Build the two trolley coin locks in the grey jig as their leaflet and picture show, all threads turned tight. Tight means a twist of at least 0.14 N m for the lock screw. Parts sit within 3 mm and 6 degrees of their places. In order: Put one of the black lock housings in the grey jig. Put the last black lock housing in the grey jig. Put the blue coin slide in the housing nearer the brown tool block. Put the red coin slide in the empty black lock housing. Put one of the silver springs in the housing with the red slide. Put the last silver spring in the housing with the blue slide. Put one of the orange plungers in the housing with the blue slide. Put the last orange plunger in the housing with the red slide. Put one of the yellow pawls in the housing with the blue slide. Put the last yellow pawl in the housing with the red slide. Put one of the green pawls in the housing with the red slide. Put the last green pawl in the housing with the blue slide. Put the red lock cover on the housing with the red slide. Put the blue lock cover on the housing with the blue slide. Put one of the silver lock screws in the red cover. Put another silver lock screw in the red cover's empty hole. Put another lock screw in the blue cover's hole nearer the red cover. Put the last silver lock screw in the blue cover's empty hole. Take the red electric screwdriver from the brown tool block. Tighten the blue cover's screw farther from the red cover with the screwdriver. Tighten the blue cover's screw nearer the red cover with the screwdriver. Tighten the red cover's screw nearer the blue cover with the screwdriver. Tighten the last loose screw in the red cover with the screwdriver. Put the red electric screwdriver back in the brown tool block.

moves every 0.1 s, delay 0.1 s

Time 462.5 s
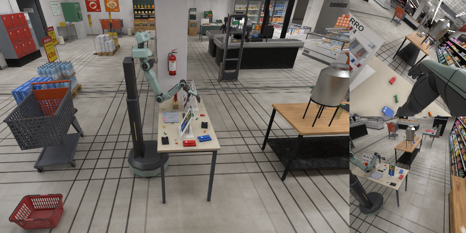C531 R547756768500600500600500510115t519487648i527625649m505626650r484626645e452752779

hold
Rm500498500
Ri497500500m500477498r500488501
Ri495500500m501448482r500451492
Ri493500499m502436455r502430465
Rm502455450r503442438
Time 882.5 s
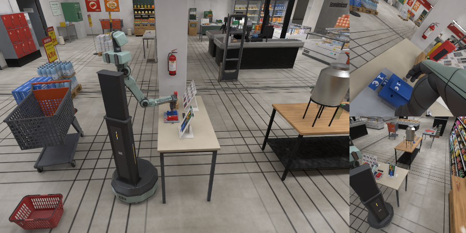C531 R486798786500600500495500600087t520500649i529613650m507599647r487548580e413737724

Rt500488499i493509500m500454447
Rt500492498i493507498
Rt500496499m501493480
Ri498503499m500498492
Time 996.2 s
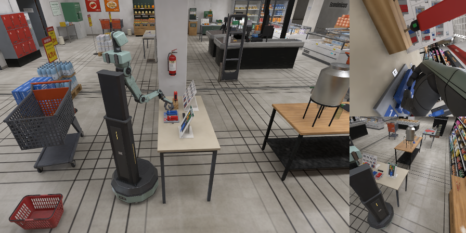C531 R478802791506584446599500511002t522540629i524573631m508551587r487548579e399736744

Rm500501502
R500498501
R500496502
R500493502
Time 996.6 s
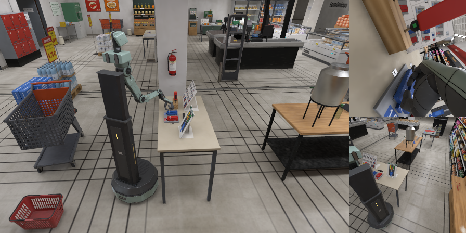C531 R478801792506584446599500511004t522539629i524573631m508552590r487548580e399736745

R499490502
R499488502
R500488501
R500492500
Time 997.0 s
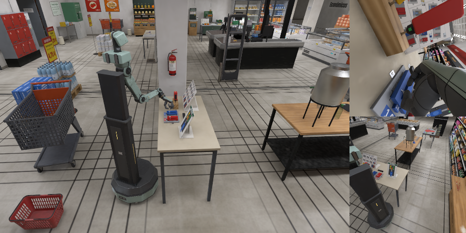C531 R478797793506584446599500511004t522539629i524573631m508552590r487548580e399736744

hold
hold
hold
hold
hold
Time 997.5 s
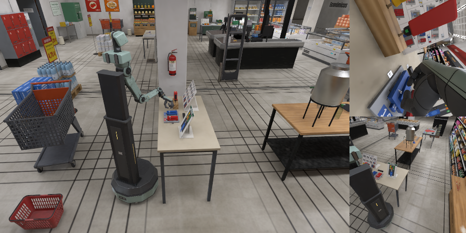C531 R478795793506584446599500511004t522539629i524573631m508552590r487548580e399736744

hold
R500503497495499499500t500499500i500501500
R499507494489498499500
R499509496487497499500
R500509500489498498500
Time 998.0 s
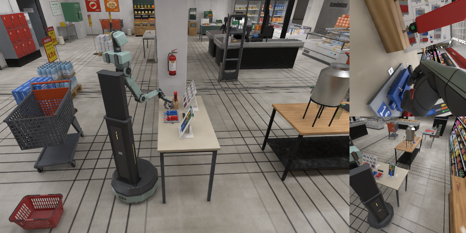C531 R478798790509576436599500514005t522538629i524574631m508552590r487548580e399734748

R500509500493499499500
R500508499
R500507497
R500505497
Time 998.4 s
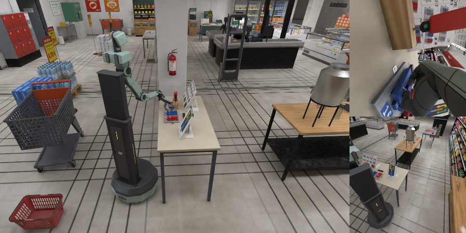C531 R478801790510572431599500514005t522538629i524574631m508552590r487548580e401733751

R500503498
R500502499
hold
Rt500502500i500498499
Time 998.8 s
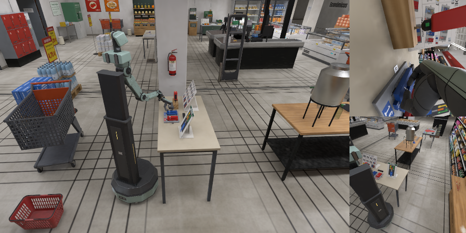C531 R478802789510572431599500514005t522539629i524574631m508552590r487548580e401733751

Rt500505500i500494499
Ri500495500
Ri500495500
Rt499503500i500495500
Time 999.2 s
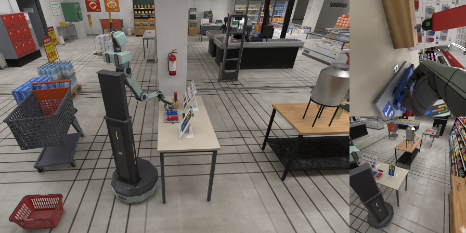C531 R478802789510572431599500514000t523543629i524569631m508552590r487548580e400733750

Ri500495500
Rt499503500i500500499
Rt500500499i501499499
Rt500502499i501496498m500500498r500500498
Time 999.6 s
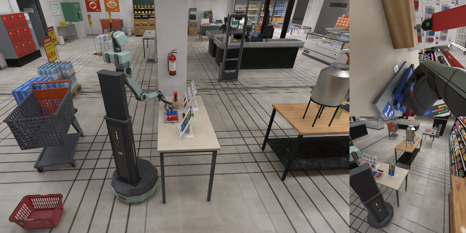C531 R478802789510572431599500514000t522545629i525567631m508552590r487548580e401733751

Rt500501499m500499496r500500496
Ri500497499
Rm500500496r500500496
Rr500501497
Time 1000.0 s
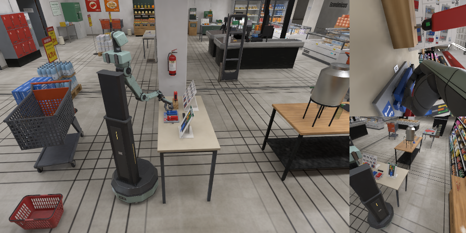C531 R478802789510572431599500514000t523544628i525566631m508552585r487548575e401733750

Rm500501497
hold
hold
R500499500
R501499501
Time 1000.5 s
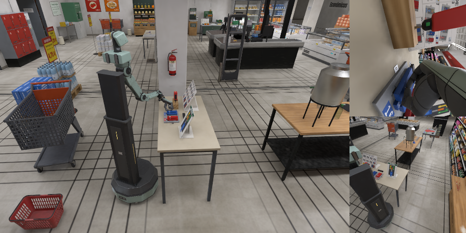C531 R478802789510572431599500514000t523544628i525566631m508553583r487549573e401733750

R501499502
R501499503
R501499503
R501499502
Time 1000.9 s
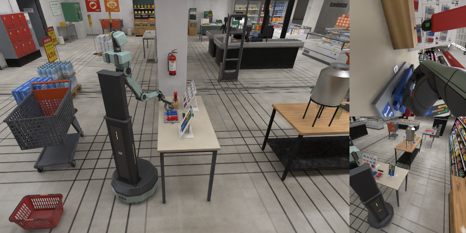C531 R478802790510572431599500514000t522544628i525566631m508553582r487549573e401732751

R500500501
hold
R500500501
hold
hold
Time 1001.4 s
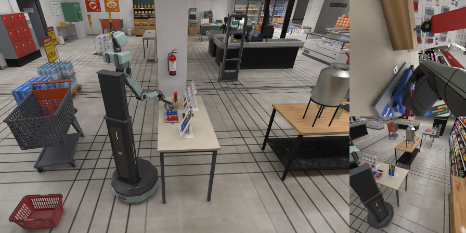C531 R479802791510572431599500514000t522544628i525567631m508553582r487549573e401732752

hold
Rt500501500i500499500
Rt500499500i500501500
hold
Rt500498500i500502500
Rt500496500i499505500m500500503r500500502
Rt500495500i499506499r500499504
Rt500497500r500499505
Rm500500503
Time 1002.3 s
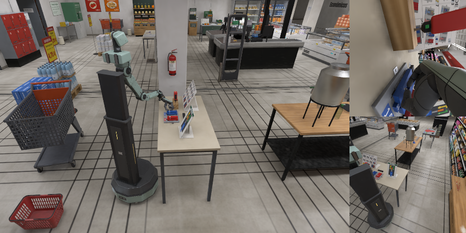C531 R479802791510572431599500514003t522540628i524572630m508553585r487549576e401732752

Ri500501500r500500502
R500499500m500500503
R500498501m500500502r500500501
R499497502m500500502
R499493503
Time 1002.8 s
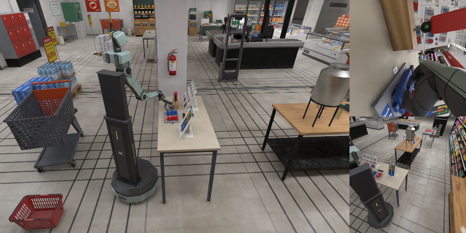C531 R479801791510572431599500514004t522539628i524573630m508552589r487548579e401732752

R500490503
R500488502
R500487501
R500491500
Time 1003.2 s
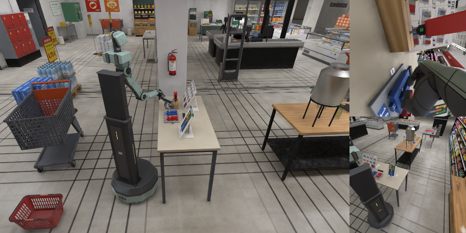C531 R478797792510572431599500514004t522539629i524573630m508552590r487548580e401732752

hold
hold
hold
R500496500
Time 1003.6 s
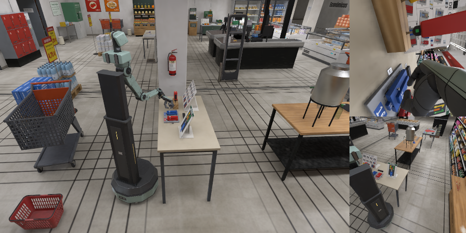C531 R478795792510572431599500514004t522539629i524573630m508552590r487548580e401732751

R500492500
R500491500
R500491500
R500493499
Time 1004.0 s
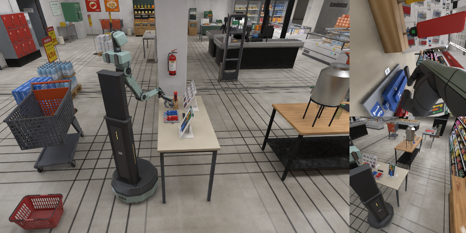C531 R478792792510572431599500515004t522539629i524573630m508552590r487548580e400733751

R500495500
hold
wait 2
Rt500499502i500502503m500500501
Rt501492510i498512513m499501514
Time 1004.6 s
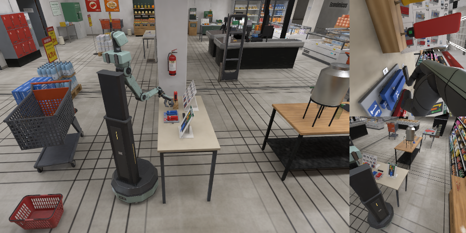C531 R478790792510572431599500514004t522539629i524573630m508552590r487548580e400733751

Rt501473520i501530520m498513537
Rt499462518i504541515m499546554
Rt497460508i505536504m501571543
Rt497474499i506519498
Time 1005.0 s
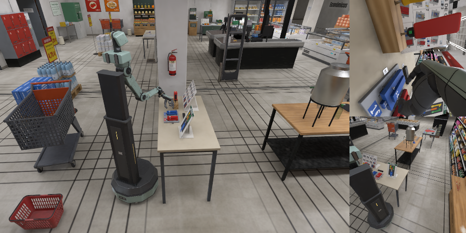C531 R478790792510572431599500514053t523514648i524605651m506567630r487548580e400733751

Ri504507498m502527501
Rt499495499m501508499
hold
hold
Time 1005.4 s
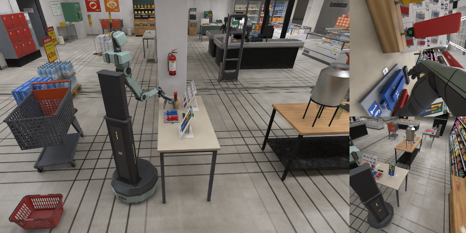C531 R478790792510572431599500514115t519488648i530625649m508623649r487548580e400733751

hold
R500493499502500500500t500504501i500494501m500496500
R500485499504500500500t500508501i500490501m500493500
R500476499506501501500t500510501i500489500m500490500
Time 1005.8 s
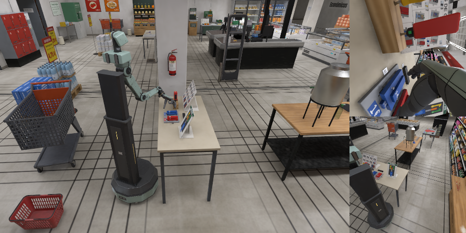C531 R479789792510573432599500514115t519488648i530623650m508625650r487548580e400733750

R500469500507501501500t501510501i500490500m500490500
R502461501509501501500i500490500m500489500
R502455503511502502500t500505499i500490500m500489500
R504451506512502502500t499504498i500489500m500489500
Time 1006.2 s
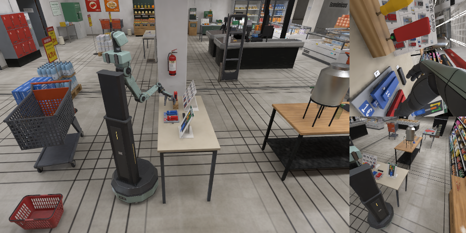C531 R479776793508580441599500514090t520501650i530608650m508611650r487548580e399735746

R506449509513502501500t500507499i500489500m500489500
R508450514513502501500t500509500i500495500m500490500
R511455520512502502500t500510500i500496500m500495500
R514463529512502502500t500511500m500496500
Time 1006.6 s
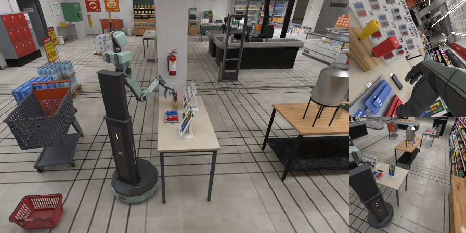C531 R481754797505591458599499511069t520508649i530596650m508597650r487548580e403733748

R517473536513502501500t500501500i500497500r500500499
R519485539513502501500t500499500i500499500r499500500
R519494538512501501500t500501500
R517500535511501500500t500502500i500499500
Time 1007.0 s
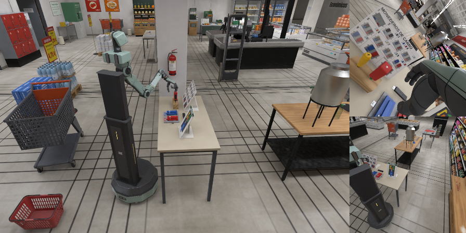C531 R489742815501598478600500508060t519514649i530593650m508593650r486548579e413723760

R515503532510501500500t500506500i500498500m500498500r500500498
R512506527509501500500t500502500i501500500m500501500r501500500
R510509522508501500500t500502500m500501500
R507512516507500500500
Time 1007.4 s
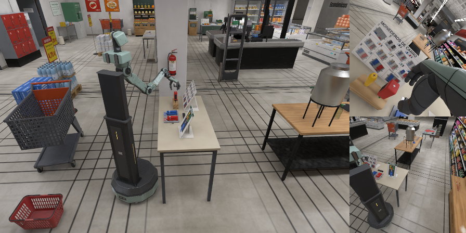C531 R494743828500600490600500506055t520518649i530592650m508593650r486548578e417718763

R504513509506500500500i500501500r500500501
R502512504504500499500
R501510501503500499500
R500506500
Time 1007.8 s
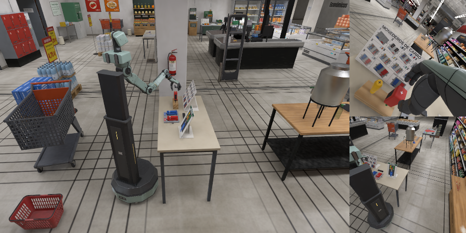C531 R497748833500600498600500506056t520519649i531594650m508594650r487548580e417718763

hold
hold
hold
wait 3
R501505500500501500500
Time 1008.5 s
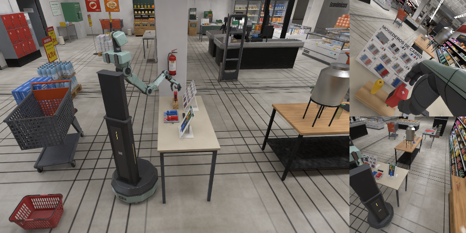C531 R497750833500600500600500506056t520519649i531594650m508594650r487548580e417719762

R502512500500502500500
R502520500
R500526499
R500527499
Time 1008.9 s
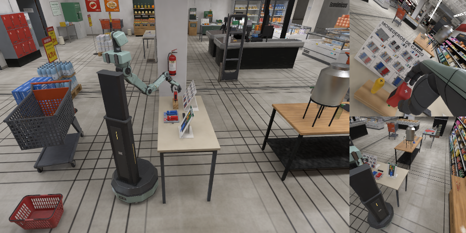C531 R498756834500600500600500504056t520519649i531594650m508594650r487548580e417720762

R500525500
R500520500
R499516500
R500511500
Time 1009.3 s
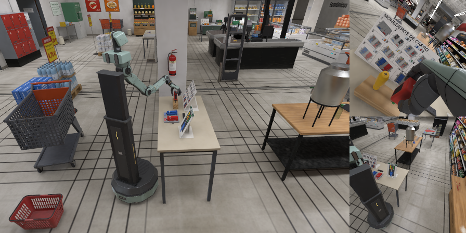C531 R497767833500600500600500504056t520519649i531594650m508594650r487548580e415722760

R500508500
hold
hold
Rt500502500i500498500m500498500
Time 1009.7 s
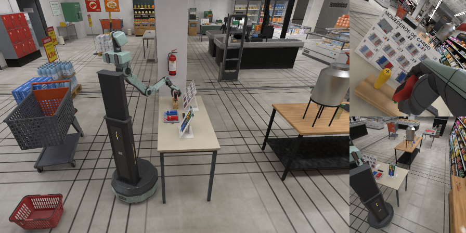C531 R497769833500600500600500504056t520519649i531594650m508594650r487548580e415722760

Rt500505500i500495500m500495500
Rt500505500i500495500m500495500
Rt500505500i500494500m500495500
Rt500504500i500494500m500495500
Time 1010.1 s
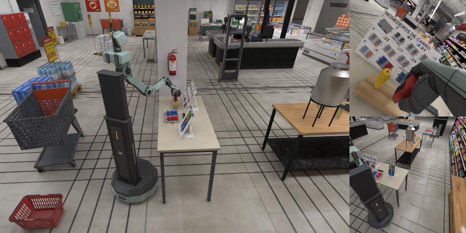C531 R497769833500600500600500504047t520523649i531589650m508589650r487548580e415722760

Rt500504500i500494500m500495500
Rt500504500i500494500m500495500
Rt500499500i500499500m500495500
Rt500506499i499497499m500498499
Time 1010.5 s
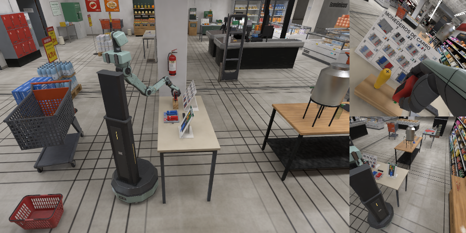C531 R497769833500600500600500504039t520525649i531583650m508584650r487548580e415722760

Rt501519496i499492498m500494497r500500497
Rt502530492i498487497m499489496r500500496
Rt503532491i498485496m499486495
Ri498483496m499485495r500500496
hold
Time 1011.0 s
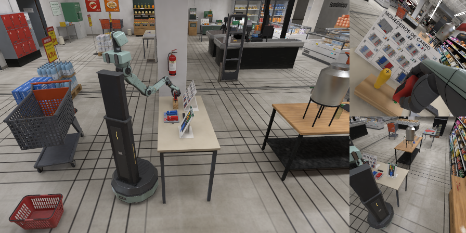C531 R497769833500600500600500504036t519528649i530583650m508583650r487548576e415722760

Rr500500497
Rr500501497
hold
Rr500501497
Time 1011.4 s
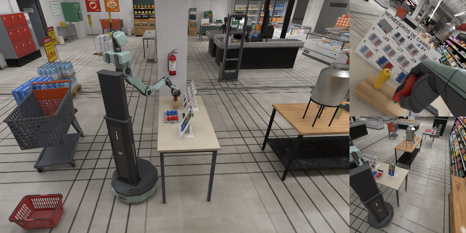C531 R497769833500600500600500504036t519527649i531582650m508582650r487549572e415722760

hold
Rr500501497
R500497500
R500493500
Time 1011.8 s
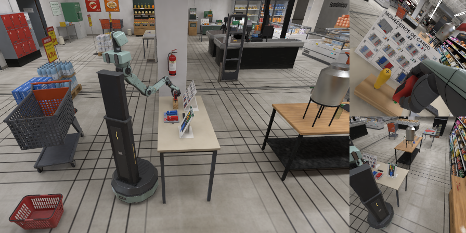C531 R497769833500600500600500504036t519527649i531582650m508582650r487550568e415722760

R500486500r499502499
R500479500
R500472500
R500468500
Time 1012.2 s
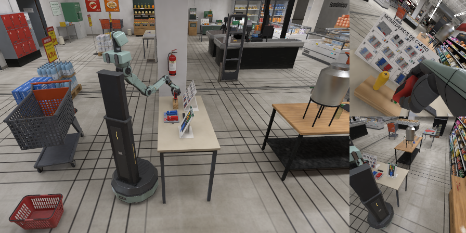C531 R497764833500600500600500504036t519527649i531582650m508582650r486552567e415722760

R500468500
R499471499
R497482493500501501500
R494493487500502501500
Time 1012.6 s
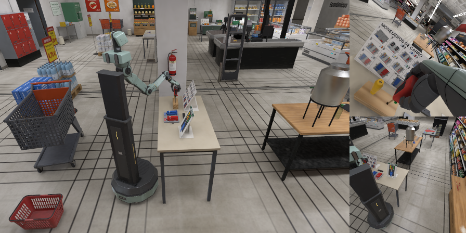C531 R497750833500600500600500504036t519527649i531582650m508582650r486552567e417720762

R490499480499504500500
R487500473499505500500
R484499466500505500500
R482499460500506500500
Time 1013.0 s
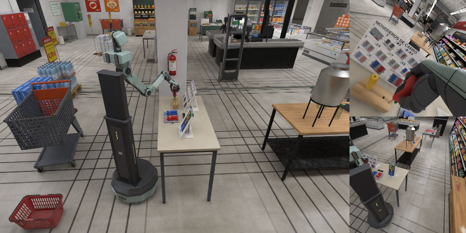C531 R493750823500600500600500498036t519527649i531582650m508582650r486552567e412726755

R481499458500507501500
R481500459499507501500
R483500463499506500500
R485501467499505500500
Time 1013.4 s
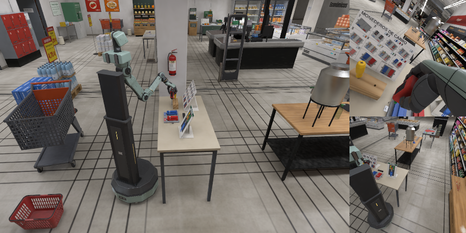C531 R485750805500600501599500488036t519527649i531582650m508582650r486552567e405734744

R487503472499505501500
R489505477499504501500
R493509484499503501500
R496512491499503501500
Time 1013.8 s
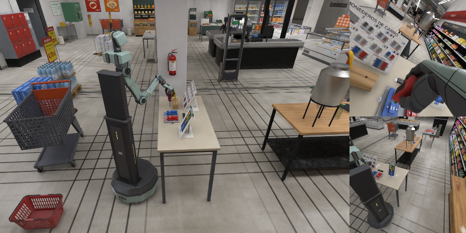C531 R479752794500600501598500482036t519527649i531582650m508582650r486552567e400738737

R498510496
R499507499
R500504500
hold
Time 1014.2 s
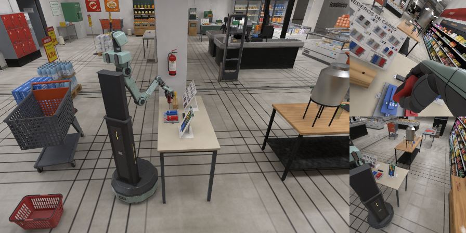C531 R479756792500600500598500480036t519527649i531582650m508582650r486552567e399739736

hold
hold
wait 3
R500501501501500499500
R501504501
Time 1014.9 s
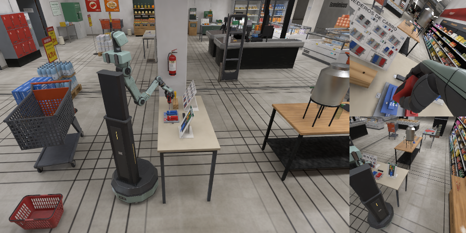C531 R479756792500600500598500480036t519527649i531582650m508582650r486552567e399739736

R501505501
R500504500
R500504500
R500504500
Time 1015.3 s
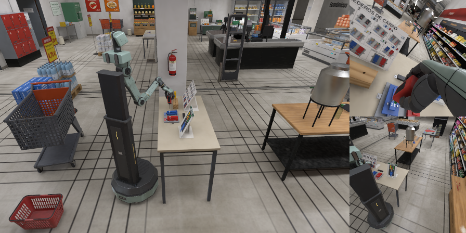C531 R479759792500600501598500480036t519527649i531582650m508582650r486552567e398739735

R499504500
R499504499
R500505499
R500506500
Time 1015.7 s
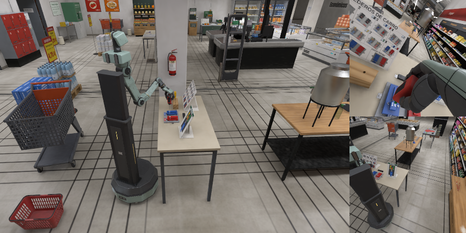C531 R479760792501600501598499480036t519527649i531582650m508582650r486552567e398739734

R500507500
hold
hold
hold
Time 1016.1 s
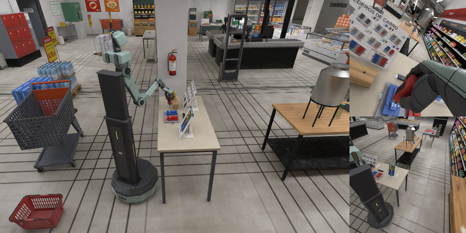C531 R479760793501600501598499480036t519527649i531582650m508582650r486552567e398739734

hold
hold
hold
hold
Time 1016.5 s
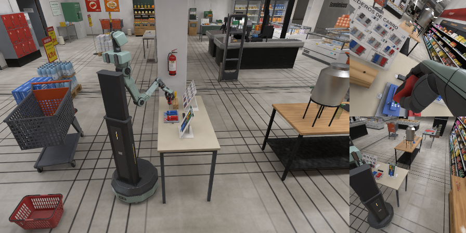C531 R479761793501600501598500480036t519527649i531582650m508582650r486552567e398739734

hold
R499506500
hold
hold
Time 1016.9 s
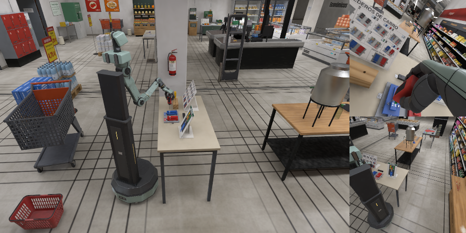C531 R479761793501600501598499480036t519527649i531582650m508582650r486552567e398740734

hold
hold
hold
hold
